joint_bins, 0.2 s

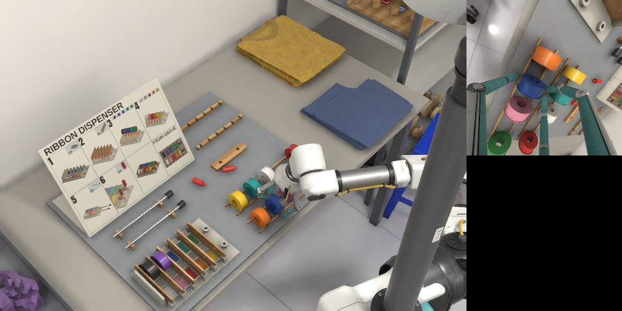R joints 67 42 -83 120 47 -77 57, 603 -71 58, 40 15 -91, 84 34 42, 49, tips 0 -71 200, 10 5 200, -10 5 199. Torso joints 329. Base. Camera -334 449 1449, 61 -26 -75, -40 -92 0

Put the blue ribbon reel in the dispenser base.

128 128 128 128 128 128 128 64 128 131 128 128 128 128 128 128 128 128 128 128 128
